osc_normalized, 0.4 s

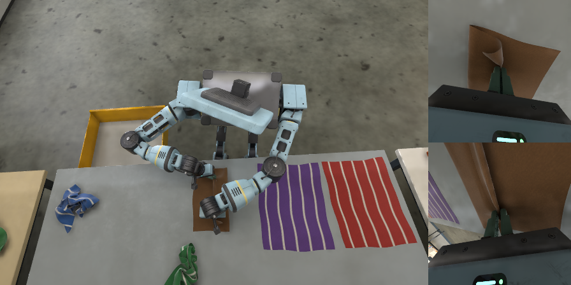R 386 -114 824, -5 47 -88, 8 -88 -48, 7. L 581 -86 825, -1 4 -100, 11 -99 -4, 2. Base. Camera 768 -11 2000, -44 -9 -89, -10 99 -5

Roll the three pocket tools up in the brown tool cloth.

[-0.002, -0.004, 0.007, -0.031, 0.000, -0.001, 0.49, 0.000, -0.004, 0.000, -0.018, -0.004, 0.000, 0.69, 0.000, 0.000, 0.000]
